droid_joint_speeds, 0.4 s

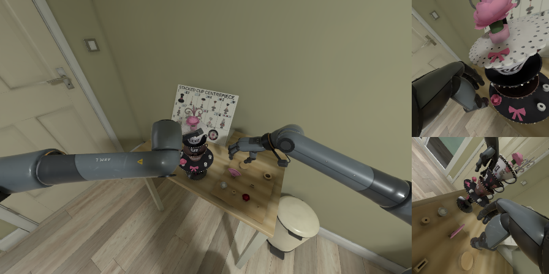R joints 16 75 -18 125 92 -48 -30, 526 -200 856, 22 14 -97, 40 89 22, 47, tips 17 16 124, 26 79 125, 6 79 125, -13 40 67. L joints 74 58 -74 131 46 -95 116, 534 66 908, 10 -10 -99, -90 -43 -5, 31, tips 17 -23 123, 26 -71 125, 6 -70 125, -13 -40 66. Torso joints 535. Base. Head -6 39. Camera 136 -10 1302, 78 -9 -62, -11 -99 0

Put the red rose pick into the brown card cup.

[-0.31, -0.02, 0.33, 0.01, 0.57, -0.21, -1.08, 0.51, 0.000, 0.001, 0.004, 0.000, -0.003, 0.000, 0.000, -0.003, 0.000, 0.000, 0.000, 0.000, -0.16, 0.41, 0.01, 0.07, -0.16, 0.69, -0.73, 0.68, 0.000, 0.000, 0.000, 0.000, 0.000, 0.000, 0.000, 0.000, 0.000, 0.000, 0.000, 0.000, 0.000, 0.000, 0.000, 0.000, 0.00, 0.00]
